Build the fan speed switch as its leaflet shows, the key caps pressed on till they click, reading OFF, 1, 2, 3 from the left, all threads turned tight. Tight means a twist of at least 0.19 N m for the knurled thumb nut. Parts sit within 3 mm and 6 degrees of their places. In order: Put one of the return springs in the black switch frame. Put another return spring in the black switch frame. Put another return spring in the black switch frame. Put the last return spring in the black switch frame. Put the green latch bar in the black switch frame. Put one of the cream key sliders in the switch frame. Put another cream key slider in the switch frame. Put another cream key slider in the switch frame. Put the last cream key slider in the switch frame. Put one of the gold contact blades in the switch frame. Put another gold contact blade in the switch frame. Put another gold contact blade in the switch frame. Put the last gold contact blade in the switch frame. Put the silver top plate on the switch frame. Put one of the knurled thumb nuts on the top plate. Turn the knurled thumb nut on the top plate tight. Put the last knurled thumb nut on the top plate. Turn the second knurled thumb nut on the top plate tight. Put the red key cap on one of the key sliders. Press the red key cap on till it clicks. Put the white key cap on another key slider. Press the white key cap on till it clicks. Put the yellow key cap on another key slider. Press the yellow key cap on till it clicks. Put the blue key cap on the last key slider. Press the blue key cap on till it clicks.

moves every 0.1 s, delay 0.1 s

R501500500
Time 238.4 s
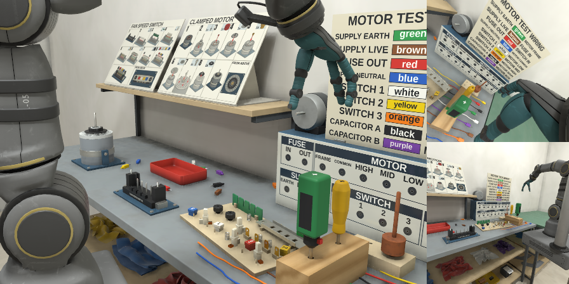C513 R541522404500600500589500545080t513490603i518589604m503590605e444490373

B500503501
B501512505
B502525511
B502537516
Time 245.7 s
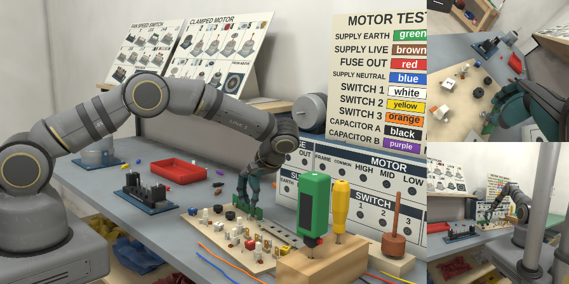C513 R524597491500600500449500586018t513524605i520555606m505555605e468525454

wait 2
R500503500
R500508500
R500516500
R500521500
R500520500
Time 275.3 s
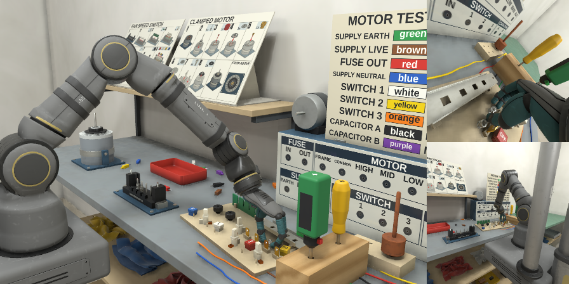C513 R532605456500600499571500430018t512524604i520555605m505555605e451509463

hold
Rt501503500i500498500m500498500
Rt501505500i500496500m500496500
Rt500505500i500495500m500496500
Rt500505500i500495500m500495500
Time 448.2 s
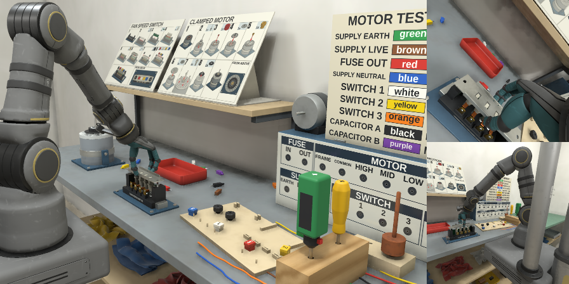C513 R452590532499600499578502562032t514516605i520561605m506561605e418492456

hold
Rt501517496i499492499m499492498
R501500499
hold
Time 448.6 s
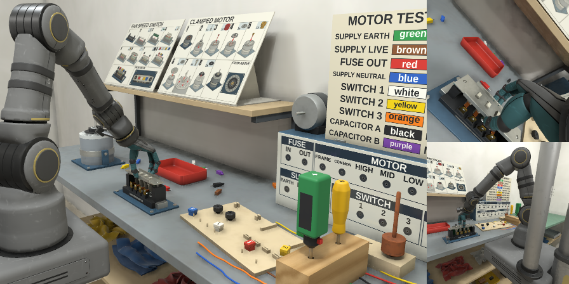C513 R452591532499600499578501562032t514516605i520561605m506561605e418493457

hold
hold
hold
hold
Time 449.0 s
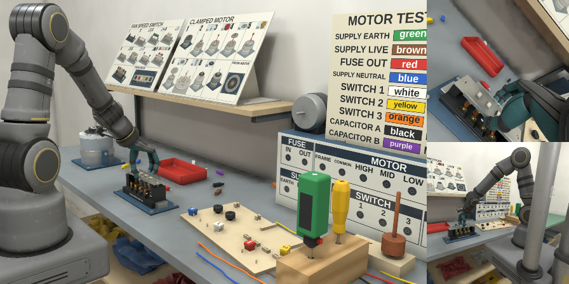C513 R452591532499600499578501562032t514517604i520561606m505561605e418493457

hold
R501502499
R501504499
R501506499
R501506500
R501505500
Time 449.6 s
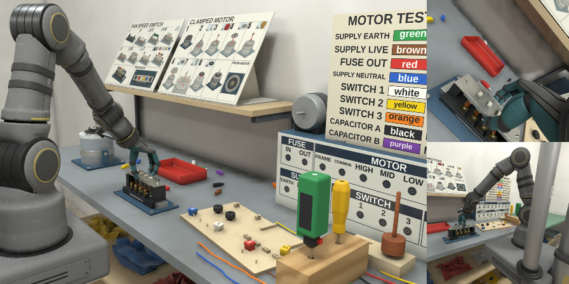C513 R452592532499600499578501562032t514517604i520561605m505561605e418493457

hold
hold
hold
hold
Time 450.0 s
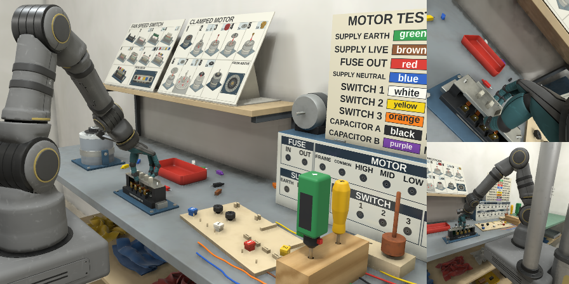C513 R452593532499600499578501562032t514516604i520561605m505561605e418493458

Rt500509498i500496499m500496499
Rt500501500i500499500m500499500
Rt500499500i500501500m500501500
Rt500499500i500502500m500502500
Rt500498500i500502500m500502500
Rt500498500i500503500m500503500
Rt500496500i500504500m500504500
Rt500498500
Rt499499500
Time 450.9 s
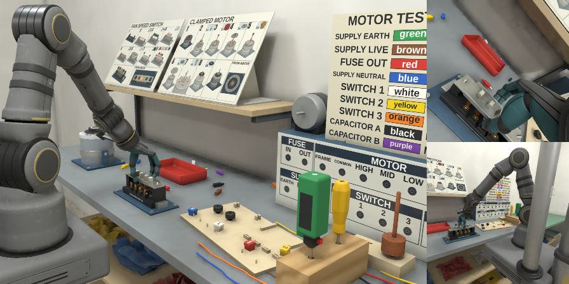C513 R452594532499600499578501562042t513512605i520566606m505566605e418493458

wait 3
R501494499
R502487499
R503477498500499500500
R507470496500497500500
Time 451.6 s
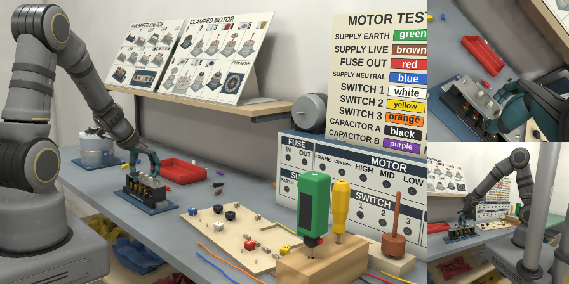C513 R452592532499600499578501562043t513511605i520567606m505567605e418493457

R518465490500493500500
R531465483500488500500
R540473478500484500500
R544484476501483500500
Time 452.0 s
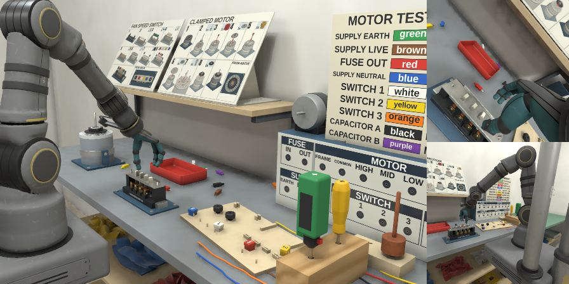C513 R456582529499600499574502567043t513511605i520567606m505567605e416491450

R545494476501482500500
R546501476501482499500
R546506476501482499500
R549511475501482499500
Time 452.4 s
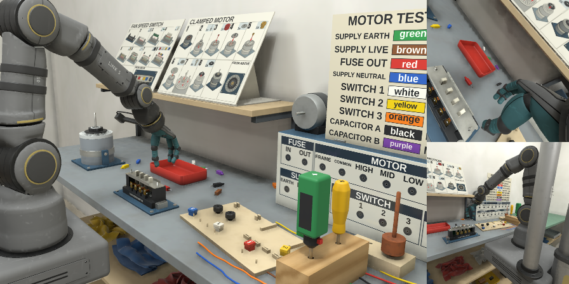C513 R470579522498600499560502580043t513511605i520567606m505567605e417491446

R552515473501480499500
R555520472502479499500
R556525471502478499500
R553529472502479499500
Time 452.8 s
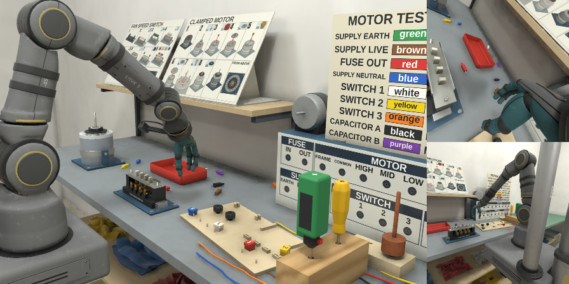C513 R485584513499600498543502590043t513511605i520567606m505567605e426492450

R549532474501480499500
R538530479501484499500
R526526485501489499500
R515518491
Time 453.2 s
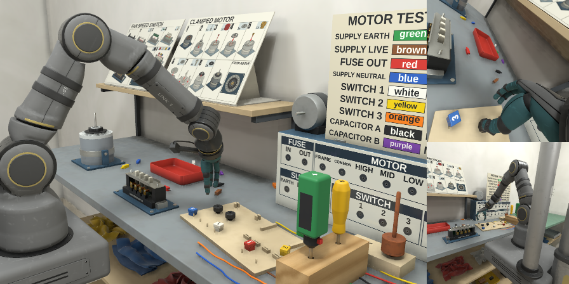C513 R501593505499600500522500597043t513511605i520567606m505567605e442499453

R507511496
hold
hold
hold
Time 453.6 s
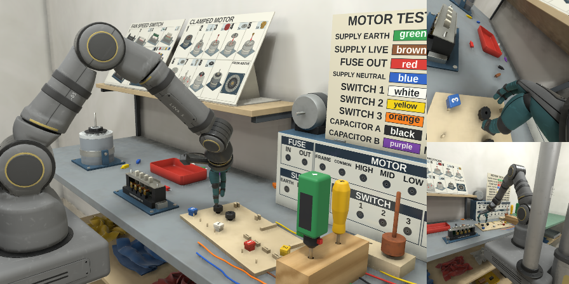C513 R505598503500600500517500598043t513511605i520567606m505567605e447502453

hold
hold
hold
hold
R500499500
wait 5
R500500500
hold
hold
R500506500499499500500
R500513499
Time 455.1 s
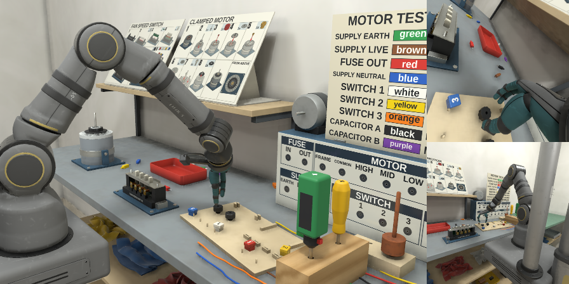C513 R504598503500600500517500598043t513511605i520567606m505567605e447502453

R500518499
R501519499
R501514499
R500508500
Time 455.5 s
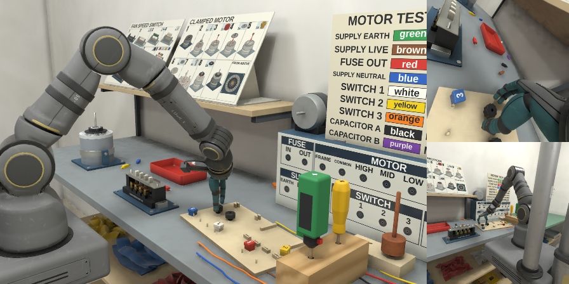C513 R504603503500600499517501599043t513511605i520567606m505567605e449504454

R500503500
hold
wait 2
Rt500506500i500495500m500495500
hold
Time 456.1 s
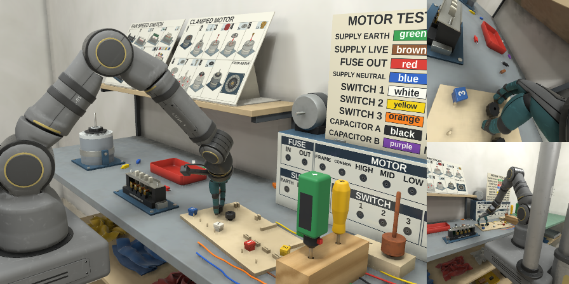C513 R504605503500600500517500599043t513511605i520567606m505567605e450505454

Rt500505500i500495500m500495500
Rt500505500i500494500m500495500
Rt500504500i500494500m500495500
Rt500504500i500494500m500495500
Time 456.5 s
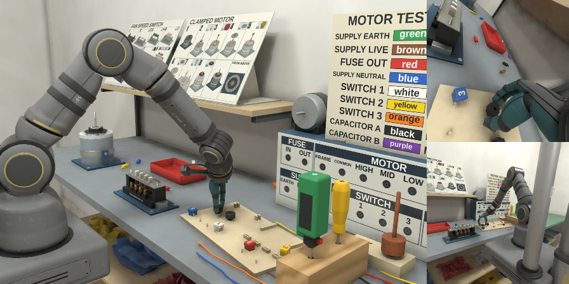C513 R504605503500600500517500599031t513517605i520561606m505561605e450505454

Rt500505500i500494500m500495500
Rt500505500i500494500m500495500
Rt500501500i500498500m500494500
Rt501508498i499496498m500497498
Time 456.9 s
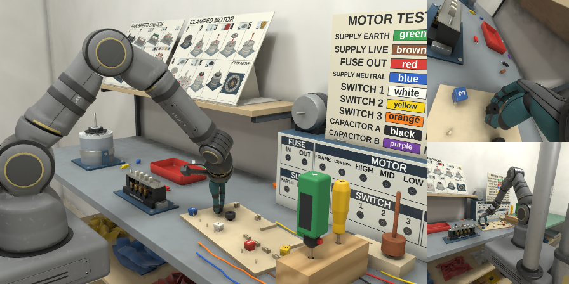C513 R504605503500600500517500599021t513521605i520554606m505555606e450505454

Rt501516495i499493497m500494497
Rt502520494i499492497m500493496
R499497501500499500500t502518495
R498492501500498500500i498491498m499492497
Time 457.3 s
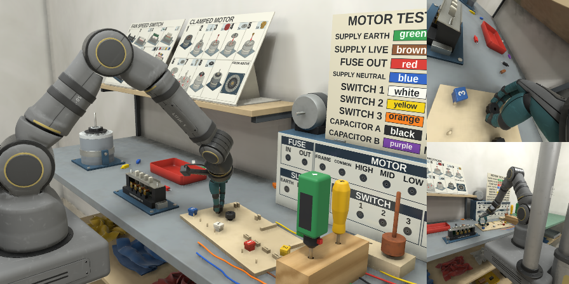C513 R504605503500600500517500599018t513523604i520553605m506554605e450505454

R492486505500492500500t501514496i498492498m499493498
R484481511500484500500
R475478518500475500500
R467478522500469500500
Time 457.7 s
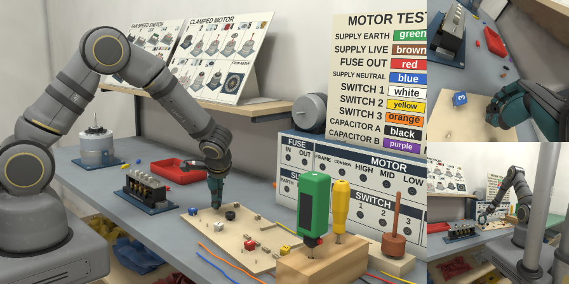C513 R502601504500600500510500600018t513523604i520554606m505554605e448503454

R463480525500465500500
R461482526500462500500t502515495i499491497m500493497
R460483527500461501500t502517495i499490497m500492497
R459485527500461501500t502518494m500491496
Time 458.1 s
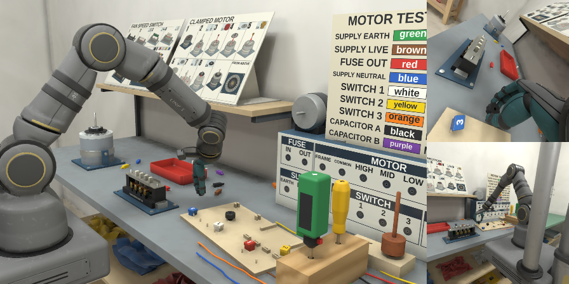C513 R491595512501600500474500596018t513523604i520553606m505554605e446502456

R459485527500461501500t502520493i498489496m500490496
R459486527500461500500
R459487527500461500500
R459488527500461500500
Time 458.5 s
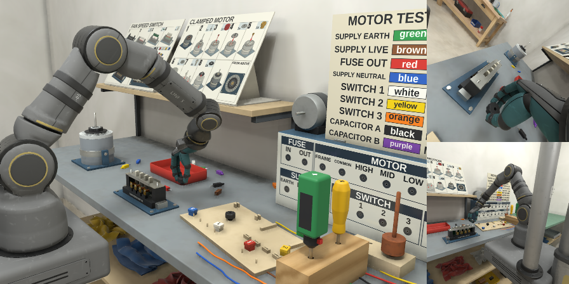C513 R478590521501600500436500577018t512523604i520553605m505554605e445503460

R459489527500461501500
R459490527500461501500
R459490527500461500500
R459491527500460500500
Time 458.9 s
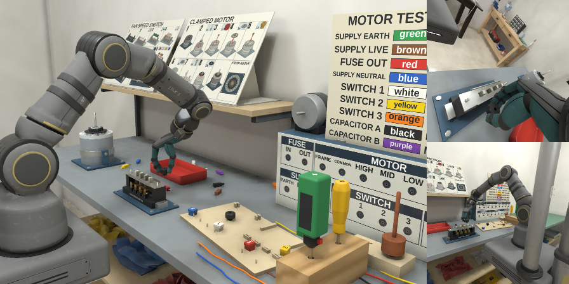C513 R465586530500600500409500543018t512523604i520553605m505554605e445506466

R459492528500460500500
R459494528500460500500
R460496527500462500500
R462499525500464500500
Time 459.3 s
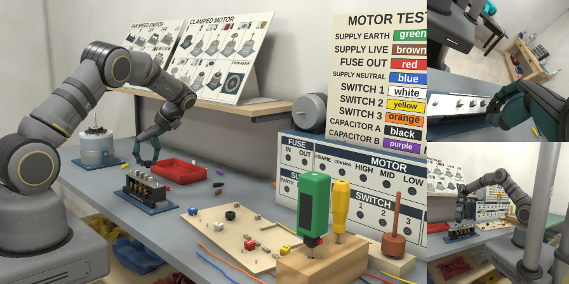C513 R452584539500600501400500500018t512523604i520553605m505554605e444512475

R468503521500470500500
R477506515500478500500
R486507509500486500500
hold
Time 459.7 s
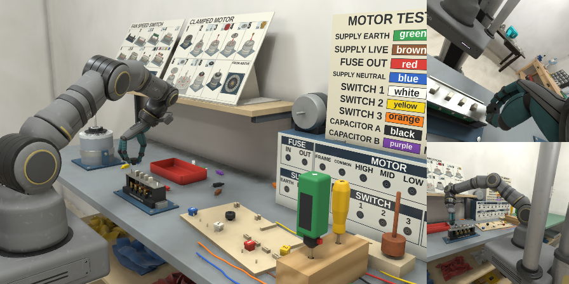C513 R441584546500600500406500465018t512523604i520553605m505554605e441520485

hold
Rt504520494
hold
hold
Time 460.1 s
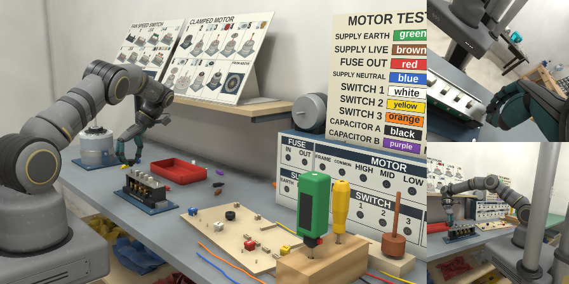C513 R440586547500600500409500459018t512523604i520553605m505554605e440522487

hold
hold
hold
hold
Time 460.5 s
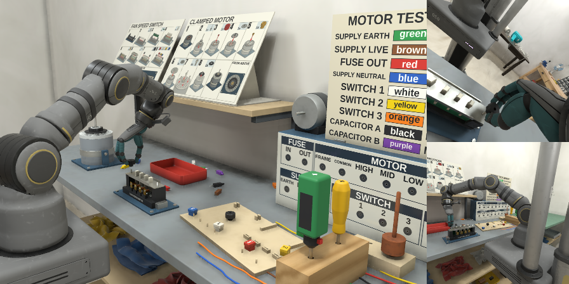C513 R440586547500600500409500459018t514523605i520553605m505554605e440522487

hold
R500501499
R500503499t502521493
R500505499499500501500
R500506499
R500506499
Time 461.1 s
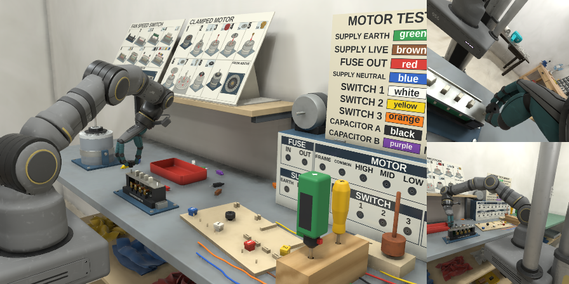C513 R439587547500600500409500459018t513523604i520553605m505554605e441522487

R501507499
R501507499
R501507499500502500500
R500505499500512500500e500492495
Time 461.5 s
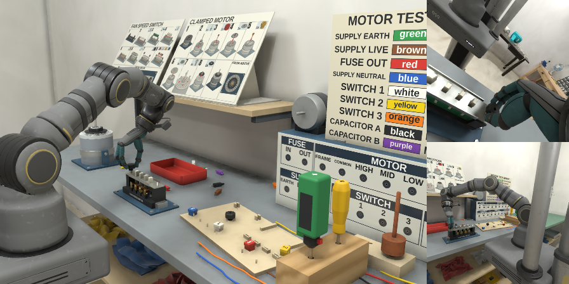C513 R439589547500600499409499460018t513523604i520553605m505554605e441523488

R500503499500525500500e501483487
R500501500501542500500
R500500500501555500500
R500500500500564500500
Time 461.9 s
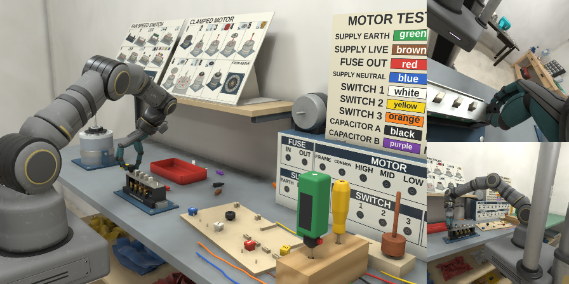C513 R439590547500600500401500488018t513522605i520553605m505553605e441519485

R500500500500568501500
R501500499500569501500
R501500499500568501500t501521493i498491497m500493497
R501500499500561500500
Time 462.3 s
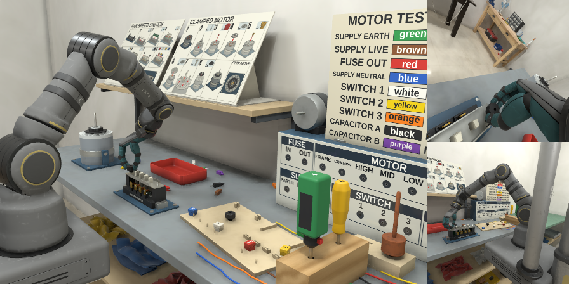C513 R439590547500600500418500557018t513522605i520552605m505553605e439506473

R501500499500550500500
R501500499501533500500
hold
Rt504521493m499490496
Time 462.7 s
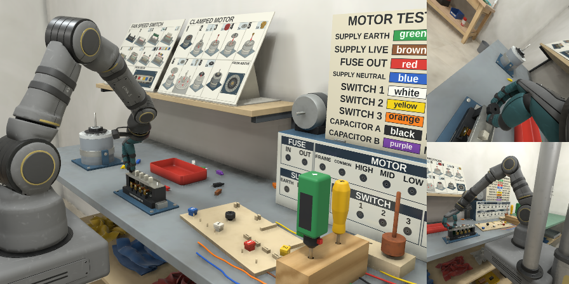C513 R439590547500600501457499590018t511523604i520552605m506554605e431499465

R501500500500502500500t504515496i499493498m499493497
Rt505517495i499492498m499492497
Rt504515496i499493498m500493497
hold
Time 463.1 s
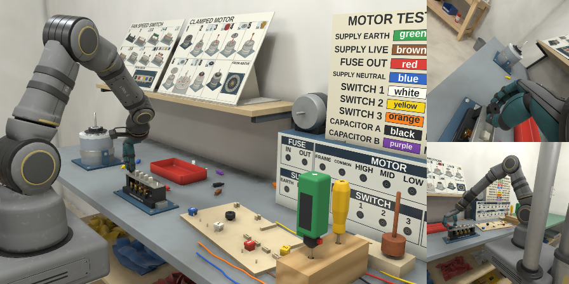C513 R439590547500600501460499592018t512523604i520553605m505554605e430498464

Rt502512497i499494498m500494498
Rt501504499i500498499m500498499
Rt500499500i500501500m500501500
Rt500499500i500501500m500501500
Rt500499500i500502500m500502500
Rt500498500i500503500m499502500
Rt500495500i500507500m499506500
Rm500505500
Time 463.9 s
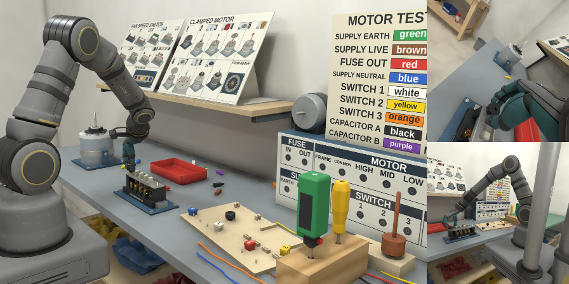C513 R439590547500600501460499592024t512520604i521556605m505557605e430498464

Rt501498500i499504500
hold
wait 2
R499498502
R497497505499500500500
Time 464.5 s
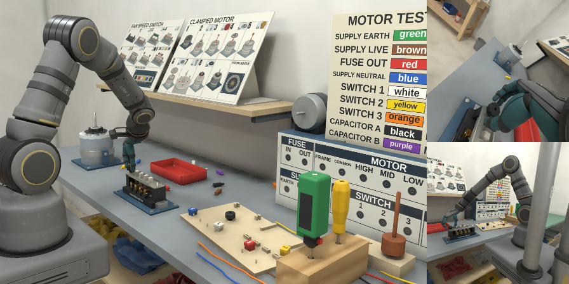C513 R439590547500600501460499592032t513517604i520562605m505562605e430498464

R492497505
R487498504
R485499507
R485499511t501503500
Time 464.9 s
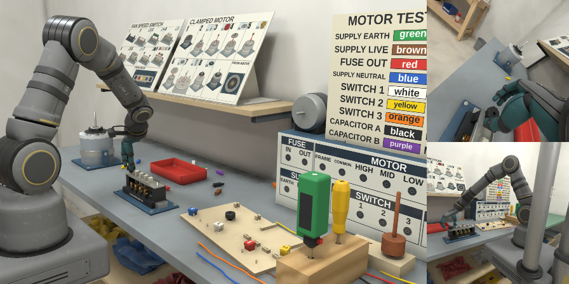C513 R438589548500600500460500592035t512514605i520562605m505562605e430498465

R492500516t500505500
R499500519t500507499
R508500518t499508499
R515500513t496507499
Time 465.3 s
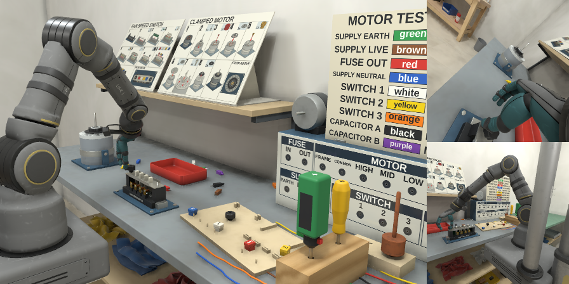C513 R434589552500600500460500592035t516514605i520562605m505562605e429499467

R520500506t493506499e504505506
R522500497t492501500
R518500489t492497500
R512501483t494493501
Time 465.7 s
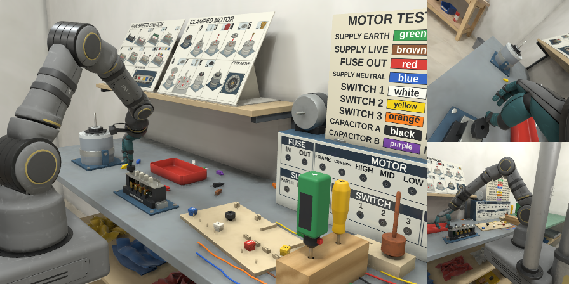C513 R438589555500600500460500592023t515526603i520562605m505562605e430501470

R503501480t497491501
R495501481t500488502
R487500486t503489502
R482500492t506491502
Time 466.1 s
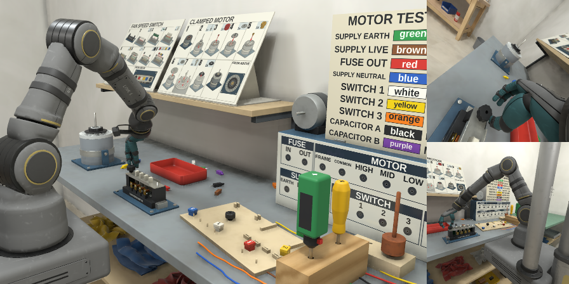C513 R440589551500600500460500592028t505521603i520562605m505562605e430499467

R481500501t508496501
R484500509t507501500
R492500515t505504500
R499500518t503506500
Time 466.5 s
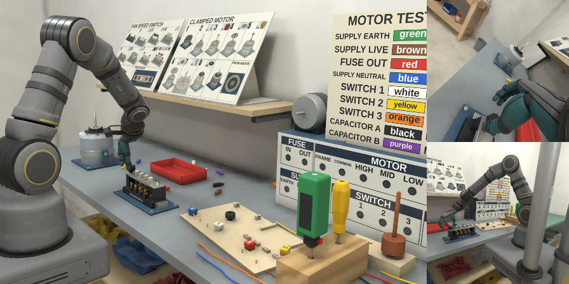C513 R435590550500600500460500592040t513509605i520562605m505562605e428498466

R508500517t500507500
R515500513t497507499
R520500505t494508499
R523500498t492505499
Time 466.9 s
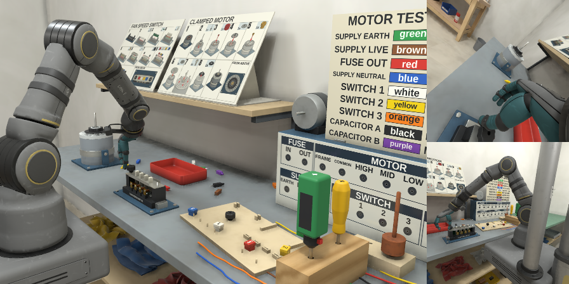C513 R435590555499600499460500592035t522514605i520562605m505562605e429500469

R520500489t490500500
R513501482t489494501
R504501479t491489502
R495501480t495485503
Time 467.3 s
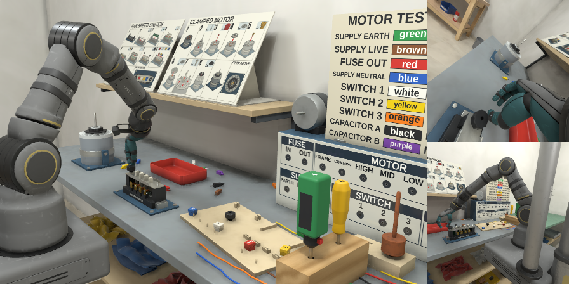C513 R440589554500600500461500592020t512529602i520562605m505562605e431500468

R487501486t500485502
R482500492t504490502
R482500501t506495501
R485500509t506500501
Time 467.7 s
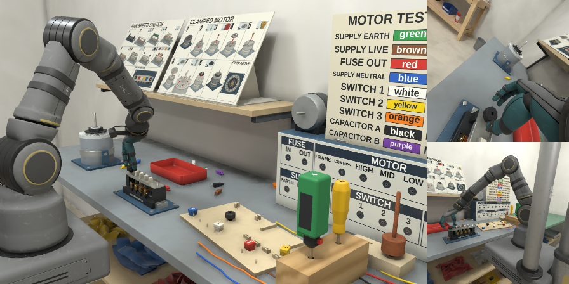C513 R438590549500600500460500592037t506512604i520562605m505562605e430498465

R491500515t506503500
R499500518t504506500
R507500517t502510499
R515500514t499512499
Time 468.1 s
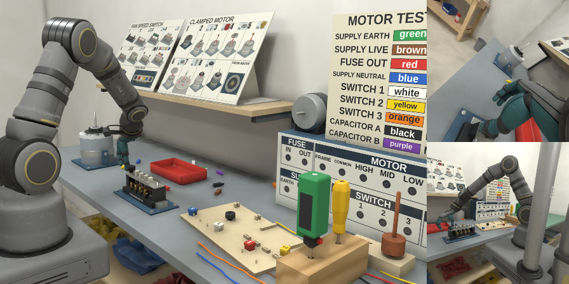C513 R434590552500600499460500592042t516507605i520562605m505562605e429499467

R520500506t495512499
R523500499t491509499
R521500490t488503500
R515500483t489496500
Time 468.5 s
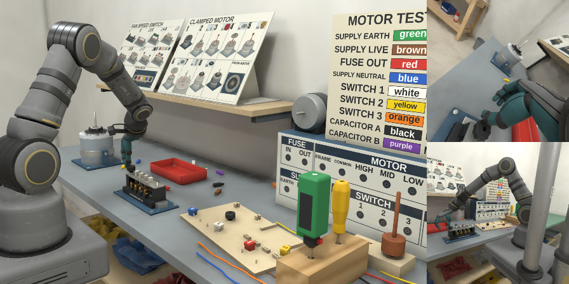C513 R437590555499600500460500592025t521524603i520562605m505562605e431501469

R505501480t490491501
R496501480t494486502
R487501485t499484503
R482501492t504485503
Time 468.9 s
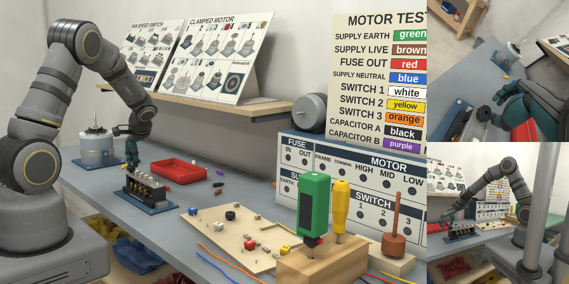C513 R440589551500600500460500592023t505526602i520562605m505562605e431499466

R481501501t508491502
R484500509t511497502
R491500515t510503501
R498500518t508508501
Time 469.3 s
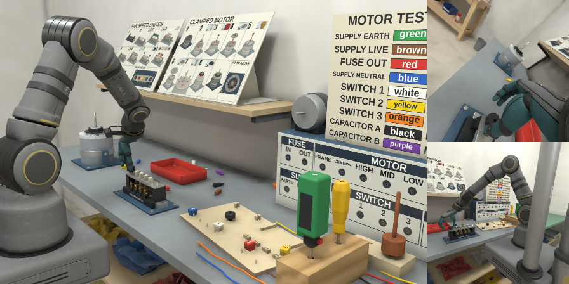C513 R435590550500600500460500592043t508506604i520562605m505562605e429498466

R508500517t504510500
R515500513t500512499
R520500505t496511499
R522500498t494508499
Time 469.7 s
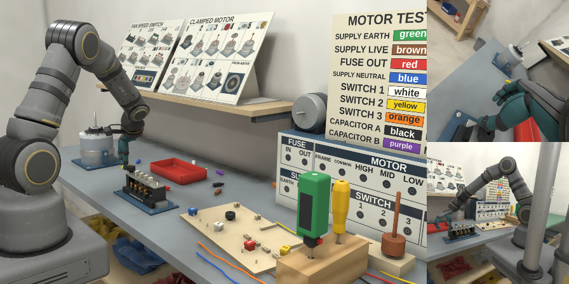C513 R435590555499600499460500592036t523513605i520562605m505562605e430500469

R520500489t492502500
R514501483t490496501
R505501480t488490502
R498501480t489483503
